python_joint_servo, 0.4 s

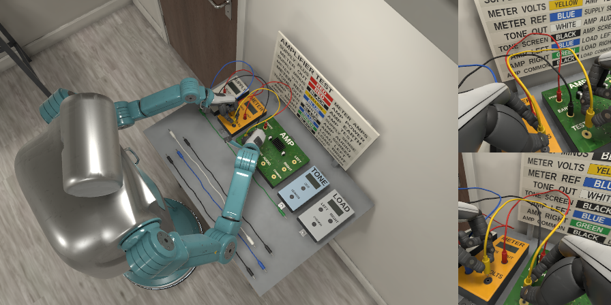R joints 32 13 -35 95 26 -62 47, 531 -15 94, -2 53 -85, 100 4 0, 1, tips 15 35 124, 16 57 126, 7 45 64. L joints 25 13 -22 99 27 -65 38, 536 78 93, 1 -53 -85, -100 -3 0, 1, tips 15 -36 124, 16 -58 126, 7 -45 65. Torso joints 341. Base. Camera 156 -425 1348, 21 30 -93, 81 -58 0
right.servo_j([0.562, 0.226, -0.616, 1.666, 0.453, -1.078, 0.821])
right.gripper.move(0.001)
right.move_thumb(0.015, 0.035, 0.124)
right.move_index(0.016, 0.057, 0.126)
right.move_middle(0.007, 0.045, 0.064)
left.servo_j([0.445, 0.221, -0.381, 1.729, 0.470, -1.139, 0.655])
left.gripper.move(0.001)
left.move_thumb(0.015, -0.036, 0.124)
left.move_index(0.016, -0.058, 0.126)
left.move_middle(0.007, -0.045, 0.065)
torso.move(0.341)
base.move(0.000, 0.000, 0.000)

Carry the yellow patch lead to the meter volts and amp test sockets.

right.servo_j([0.548, 0.226, -0.622, 1.666, 0.428, -1.050, 0.818])
right.gripper.move(0.000)
right.move_thumb(0.016, 0.042, 0.122)
right.move_index(0.017, 0.051, 0.124)
right.move_middle(0.007, 0.045, 0.065)
left.servo_j([0.434, 0.222, -0.383, 1.731, 0.461, -1.125, 0.652])
left.gripper.move(0.000)
left.move_thumb(0.015, -0.043, 0.123)
left.move_index(0.017, -0.050, 0.123)
